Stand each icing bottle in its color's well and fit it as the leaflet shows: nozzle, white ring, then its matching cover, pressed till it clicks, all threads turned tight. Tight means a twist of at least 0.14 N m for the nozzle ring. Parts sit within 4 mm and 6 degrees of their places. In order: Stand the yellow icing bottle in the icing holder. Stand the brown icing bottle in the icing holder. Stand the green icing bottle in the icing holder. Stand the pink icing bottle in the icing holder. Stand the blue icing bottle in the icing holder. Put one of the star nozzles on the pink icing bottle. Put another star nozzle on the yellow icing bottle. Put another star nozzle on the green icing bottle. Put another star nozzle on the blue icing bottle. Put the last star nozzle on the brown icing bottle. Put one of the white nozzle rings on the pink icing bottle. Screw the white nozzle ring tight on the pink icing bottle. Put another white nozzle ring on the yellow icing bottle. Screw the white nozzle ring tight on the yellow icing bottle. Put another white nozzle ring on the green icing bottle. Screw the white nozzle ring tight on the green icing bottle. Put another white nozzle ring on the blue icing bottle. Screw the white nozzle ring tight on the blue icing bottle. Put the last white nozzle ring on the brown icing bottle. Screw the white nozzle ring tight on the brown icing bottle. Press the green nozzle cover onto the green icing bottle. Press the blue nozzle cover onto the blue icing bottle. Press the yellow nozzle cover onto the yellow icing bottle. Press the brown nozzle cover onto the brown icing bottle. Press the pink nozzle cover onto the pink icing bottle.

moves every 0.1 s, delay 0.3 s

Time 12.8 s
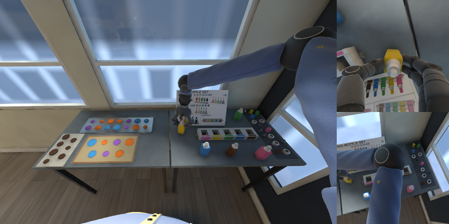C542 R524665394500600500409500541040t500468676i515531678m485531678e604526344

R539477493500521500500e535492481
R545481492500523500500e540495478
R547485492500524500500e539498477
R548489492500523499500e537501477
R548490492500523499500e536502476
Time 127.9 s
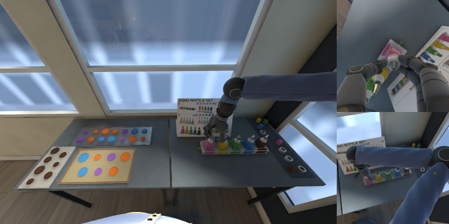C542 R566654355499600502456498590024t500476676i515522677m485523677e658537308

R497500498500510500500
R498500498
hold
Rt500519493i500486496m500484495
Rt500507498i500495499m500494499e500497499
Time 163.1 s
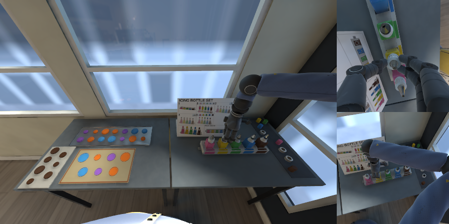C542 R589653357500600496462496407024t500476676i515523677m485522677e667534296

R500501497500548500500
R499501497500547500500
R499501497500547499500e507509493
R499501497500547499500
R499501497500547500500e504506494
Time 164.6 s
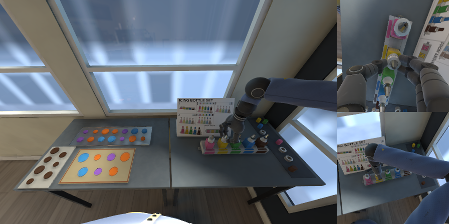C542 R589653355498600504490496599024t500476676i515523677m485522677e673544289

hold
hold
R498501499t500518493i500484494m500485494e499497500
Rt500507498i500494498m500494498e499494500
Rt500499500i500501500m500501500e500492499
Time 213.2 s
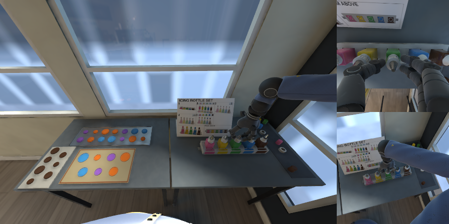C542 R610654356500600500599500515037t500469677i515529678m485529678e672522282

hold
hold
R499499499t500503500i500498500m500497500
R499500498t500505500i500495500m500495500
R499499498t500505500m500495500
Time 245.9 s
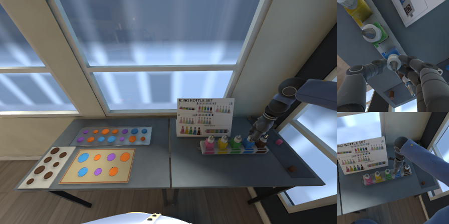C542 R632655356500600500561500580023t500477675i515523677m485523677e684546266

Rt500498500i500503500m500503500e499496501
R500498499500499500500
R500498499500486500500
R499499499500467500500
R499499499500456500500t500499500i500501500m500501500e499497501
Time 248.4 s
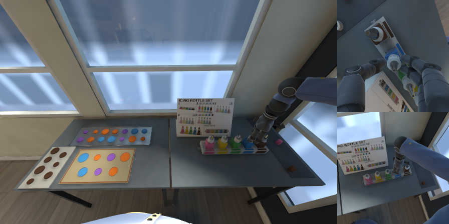C542 R633655357500600500458500409038t500469677i515529678m485529678e681533268

R498498499500454500500
R498498499500452500500e498496502
R498498499500452500500
R498498499500452500500
R499499498500452500500e498494501
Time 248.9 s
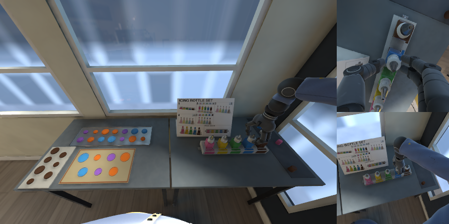C542 R632655357500600500535500406038t500469677i515529678m485529678e680532268

R499498498500452500500
R498497498500452500500
R498498498500452500500e498494501
R499499499500452500500
R499498500500464500500
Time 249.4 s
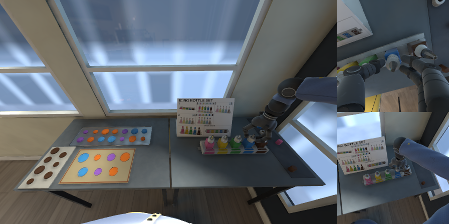C542 R632655357500600500596500472038t500469677i515529678m485529678e679528269

R500499499499484500500
hold
hold
Rt500502500
Rt500506500i500496501m500496501
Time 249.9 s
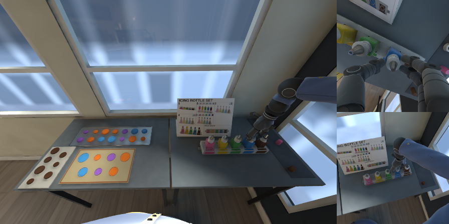C542 R632655356500600500592500540038t500469677i515529678m485529678e678525270

R498499499
Rt500506500i500495500m500496500
R499498499t500502499i500499499m500499499
Rt500508497i500494498m500494498
R499498499500504500500t500516493i500488496m500488496
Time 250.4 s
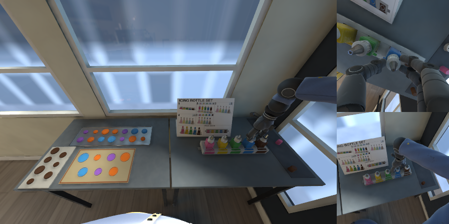C542 R632655356500600500592500540030t500473677i515526679m485526678e678525270

R499498500501521500500t500525489i500481493m500481493
R499498500501539500500t500530486i500477491m500477491e502507499
R499498500500547500500
R498498501500548499500t500530486i500476491m500476491
R499498500500548499500t500529486e502509500
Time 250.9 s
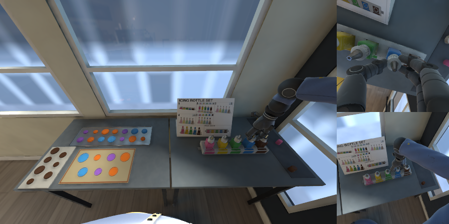C542 R632655356500600500598500519024t500477675i515523677m485524677e679526269

R499498500501548500500t500528487i500477491
R499498499501548500500e502507498
R499498499500548499500m500477491
R499498500500548499500
R500498500501548500500e502507498
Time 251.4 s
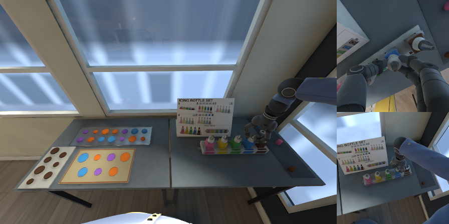C542 R632655357500600500568500427023t500478675i515523677m485524677e680530268

R500498499501548500500t500527488i500478492m500478492
R499498498500548500500
R499498499500548500500e502508499
R499498499500547499500
R499498499500546499500
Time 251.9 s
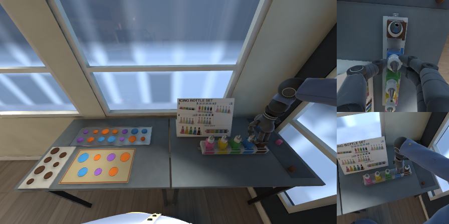C542 R632656357500600500483500402023t500478675i515523677m485524677e681534268

R499498499501546499500e501506499
R499498499501547500500
R499498499500547500500
R499498498500546500500e501504499
R499498498500546499500t500526489
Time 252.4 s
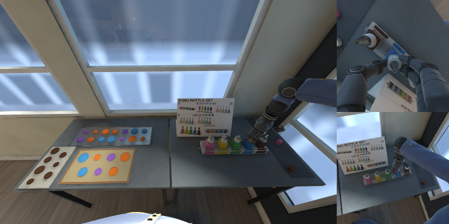C542 R632656356500600501412500452023t500478675i515523677m485524677e682537267

R499498498500546499500
R499498499500546499500
R498498499500546500500t500525489i500479492m500479493e502505498
R498498499500547500500i500480492m500480493
R498498499500547499500t500524489m500481493
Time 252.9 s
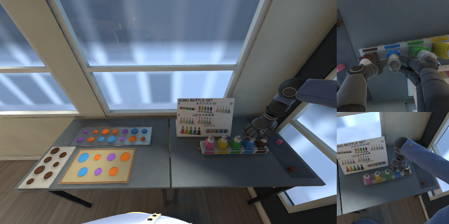C542 R633656356500600500404500529023t500477676i515523677m485523677e683539266

R498498499500546499500t500524490i500481493e501505500
R498498499500546500500t500523490
R498498499500546500500e501504499
R498498499500546499500
R498498500500547499500
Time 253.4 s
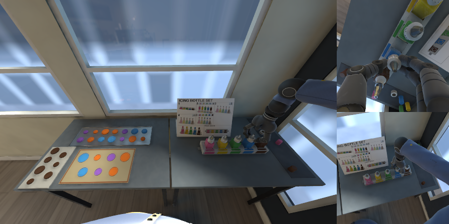C542 R632656356500600500462500592023t500477676i515523677m485523677e683542266

R498498500500547500500e501504499
R498498500501543500500
R498498499500526500500
R499498499500509500500
hold
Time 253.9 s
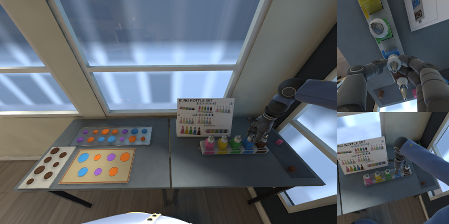C542 R632656356500600500554500584023t500477676i515523677m485523677e683544266

hold
Rt500518493i500486495m500486495e499497501
Rt500506498i500495499m500495499
Rt500499500i500501500m500501500e499494501
Rt500498500i500502500m500502500e498492502
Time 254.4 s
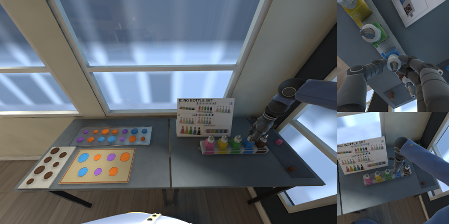C542 R632656356500600500560500580023t500477676i515523677m485523677e683545266

Rt500498500i500503500m500503500
R499498499500497500500t500497500i500503500m500503500
R500498498500480500500m500503500
R500498498500462500500m500501500e499496500
R499498499500454500500
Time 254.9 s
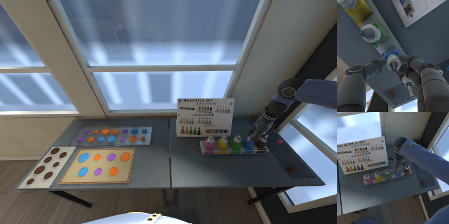C542 R632656356500600500560500580030t500473676i515526678m485526677e683541267

R499498500500452500500t500499500
R500499499500452500500i500501500m500501500e499498501
R500499499500453500500t500498500
R499498500500453500500i500501500e499496501
R500498499499452500500i500501500
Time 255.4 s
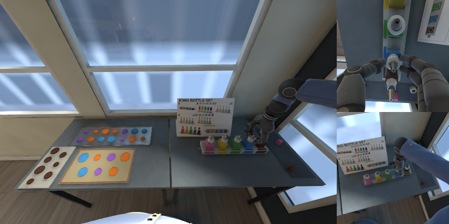C542 R632656356500600500489500599034t500471676i515528678m485528677e683539266

R500498500500452500500e498495502
R499498500500453500500
R499498500500453500500
R499498500500453500500e498495502
R499498500500452500500
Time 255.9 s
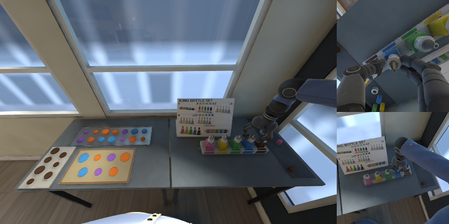C542 R633656356500600500415500552037t500469676i515529678m485529678e682536267

R498498500500453500500
R498499500500455500500
R499498500500456500500
R499498500500469500500
hold
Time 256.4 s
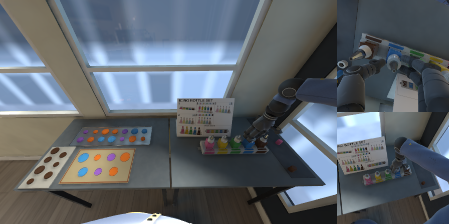C542 R633656357500600500409500458037t500469676i515529678m485529678e681533268

R498499499500498500500
hold
Rt500501500i500499500
Rt500505500i500496500m500496500
hold
Rt500504500i500496500
Rt500504500i500496500m500496500
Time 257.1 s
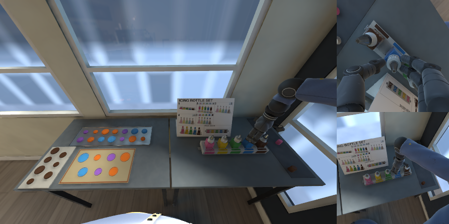C542 R633656357500600500424500435036t500470676i515529678m485529678e681533268

Rt500499500i500496500m500501500
Rt500510497i500494498m500494498
R499498499500514499500t500524490i500483494m500483494
R499498499500534499500t500532485i500477491m500476491
R498498499501544500500t500527488i500479492m500479493e502507498
R499498498501546500500t500529486i500476490m500476491
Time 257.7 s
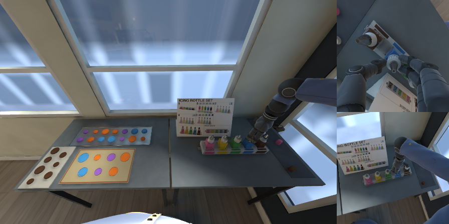C542 R633656357500600500419500441025t500476676i515524678m485524677e681534268

R499498498500547500500t500532484i500473489m500473490
R499498499500547500500t500534482i500472488m500472488e500506501
R498498499500547499500
R498498499500547499500
R498498498501547500500e502506497
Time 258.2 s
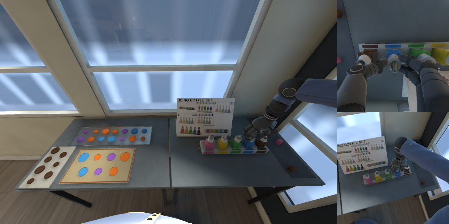C542 R633656356500600500403500524023t500477675i515523677m485524677e682537267

R499498498501547500500
R499498499500547499500t500531484i500475489m500474489
R498498499500541500500t500533483i500474489m500472488e500505501
R498498500500523500500m500471488
R499498500500508500500i500477490
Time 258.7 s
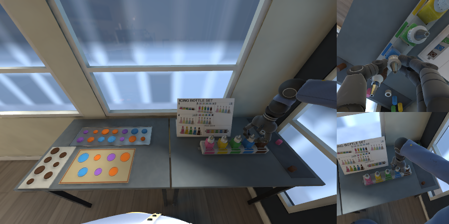C542 R632656356500600500458500591023t500478675i515521677m485524677e683540267

Rm500469488
hold
Rt500523490i500485495m500479493
Rt500505498i500496499m500495499
Rt500499500i500501500m500501500
Rt500498500i500502500m500502500
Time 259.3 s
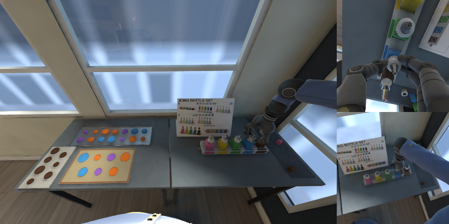C542 R632656356500600500477500597023t500477675i515520676m485526678e683540267

Rt500498500i500503500m500502500
hold
Rt500499500i500502500
Rm500499500
hold
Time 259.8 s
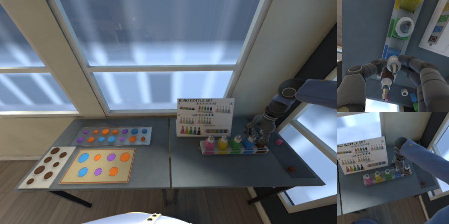C542 R632656356500600500478500597029t500474676i515523677m485529678e683540267

hold
R500488500500495500500t500497500i500503500m500502500e498490500
R502476501500489500500t500495500i500505501e497478498
R508466505500483500500t500494500i500506501e497477496
R516465510500479500500t500497501i500504501e498484496
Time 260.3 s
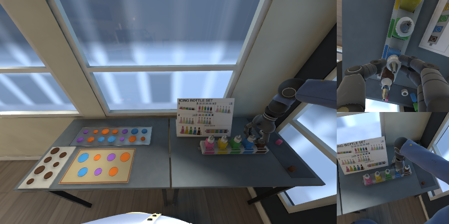C542 R632655356500600500475500597031t500472676i515525677m485528678e682538266

R527473517500477500500m500501500e497490501
R536484523499476499500e496492506
R539496525499476499500i500501500e495497511
R539505526500476499500e495500513
R538512525500476499500
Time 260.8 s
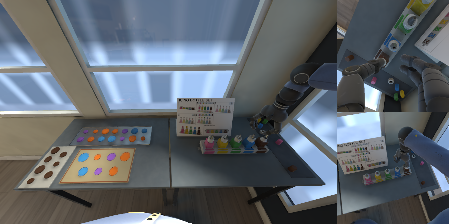C542 R645640364500600500439500580040t500467677i515530678m485530678e681528266

R537516524501475499500
R536520523501475500500
R535523522501476499500
R533526522501476499500
R531529520501475499500
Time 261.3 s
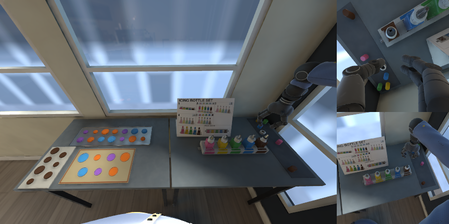C542 R664646376499600500412499548041t500468677i515531678m485531678e678529272

R528531518501476499500
R524532514501478499500e493525521
R515527510501483499500e496530516
R508522505501488499500e498526510
R502514502501492499500e499519506
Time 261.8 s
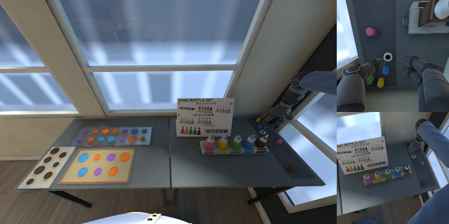C542 R682662387499600499400499503041t500468677i515531678m485531678e673535285

R499505500501496499500e499510504
R498501499
hold
hold
R499498499
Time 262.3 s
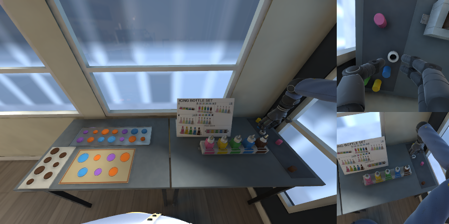C542 R686671390500600500401500486041t500468677i515531678m485531678e672545288

R499499499
R499505498
R499513497
R499517498
R499518499
R499513499
R498509499
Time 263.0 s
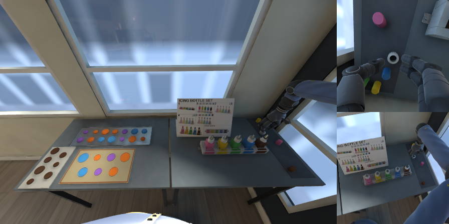C542 R686676389500600500401500486041t500468677i515531678m485531678e673548289

R498504499
R499501499
hold
R499500499
hold
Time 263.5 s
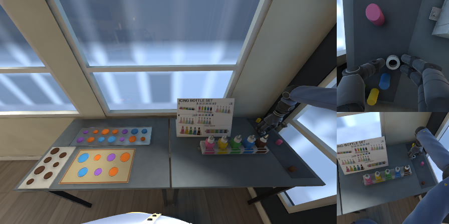C542 R686682389500600500401500486041t500468677i515531678m485531678e672551290

hold
Rt500505500i500496500m500496500
hold
Rt500505500i500495500
R500500499t500506500i500496500m500495500
Ri500496500m500495500
Ri500496500m500495500
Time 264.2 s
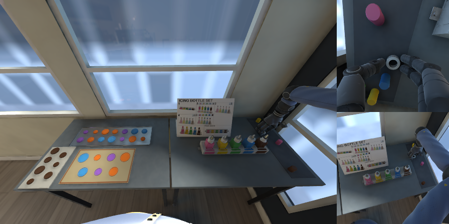C542 R686682389500600500401500486037t500470677i515528678m485530678e673551290

Rt500507498i500496499m500496499
R497500499t500522491i500486495m500486495
Rt500534484i500477491m500477491
Ri500476491m500477491
R498497498500497500500i500476491m500477491
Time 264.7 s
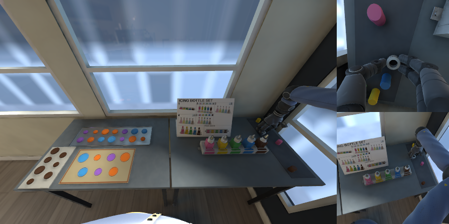C542 R687682389501600501401501486029t500473677i515524678m485524678e672551290

R496493497500491500500t500529487e500504500
R494487496500483500500e502502497
R492482493500475500500
R490477490500467500500
R487475486499460500500t500528488
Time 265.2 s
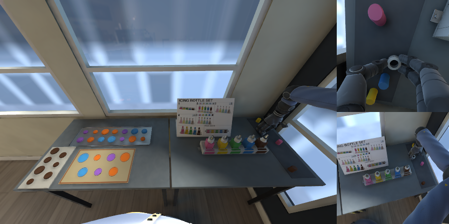C542 R686681389500600500402500480024t500477675i515523677m485523677e673550289

R485473485499456501500e505488488
R484473485499455501500e505490488
R484475484499455500500e503484489
R484474485499454500500
R484474484499455501500t500527488i500477491m500478492
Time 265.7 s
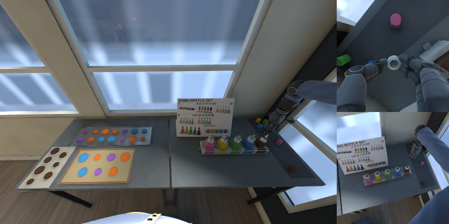C542 R680670383500600501435501424024t500477675i515523677m485523677e676543281

R483474484499455501500
R483475483499455500500e501482489
R483475483499455500500e500481490
R483476483499455501500e500483490
R482477483499455501500e501484487
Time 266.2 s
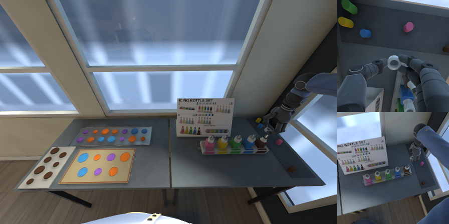C542 R671657375500600500516500401024t500477676i515523677m485523677e678532273

R482478483499455501500e504495486
R481478482499454500500e506501485
R481481481499455500500e504497487
R480485481499458501500e502493489
R483493484499464501500e501496493
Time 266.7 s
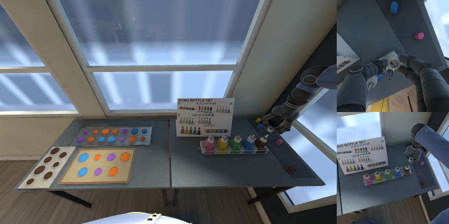C542 R662644366500600501586500449024t500477676i515523677m485523677e680523264

R488502489499472500500e501500497
R494506494499481500500e501503500
R497505497499490501500e500502502
R499502499500496501500e500502501
Re501503500
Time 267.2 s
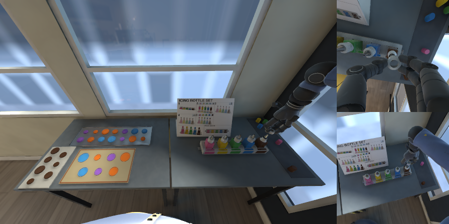C542 R654640358501600501598499519024t500477676i515523677m485523677e681521259

hold
hold
hold
R498506498501500498500
R497514497502500497500
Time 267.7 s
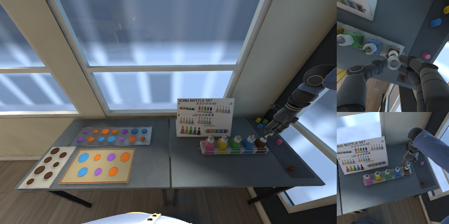C542 R653642357500600500596500529024t500477676i515523677m485523677e681521258

R498519497
R498519498
R498515499500500499500
R499511500
R499506499t500526489
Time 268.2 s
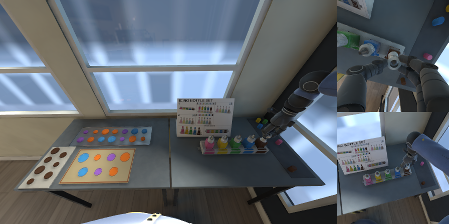C542 R653650356502600502596498529024t500477676i515523677m485523677e682525259

R499503499
hold
R498500499
hold
hold
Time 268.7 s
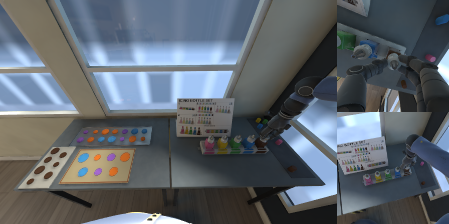C542 R653653357503600502596497529024t500477676i515523677m485523677e682527261

R499500500500520500500e500503502
R498500500500540500500
R498500501500547500500e500507505
R499500501501548500500
R499500501501549499500
R499501500500549499500e500508506
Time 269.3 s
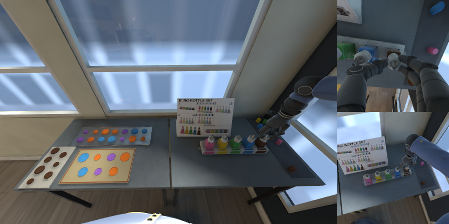C542 R653653357503600501600497500024t500477676i515523677m485524677e682527262

R499500501500549500500
R500500501500550500500e501507502
R500501500500550500500
R500500500500549499500
R500500500501549499500e502509499
